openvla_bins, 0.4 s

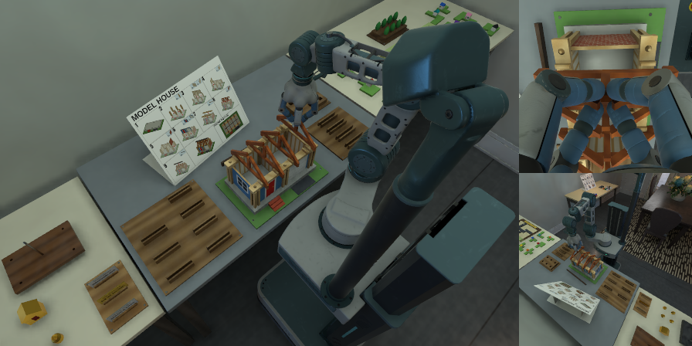R 124 -180 1059, 1 56 83, -11 82 -55, 11, tips 0 -14 157, 15 0 156, 0 15 157, -16 0 156. Base. Camera 1819, 0 -57 -82

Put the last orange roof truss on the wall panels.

124 133 133 128 125 124 0 128 128 128 128 128 128 128 128 128 128 128 128 128 128 128
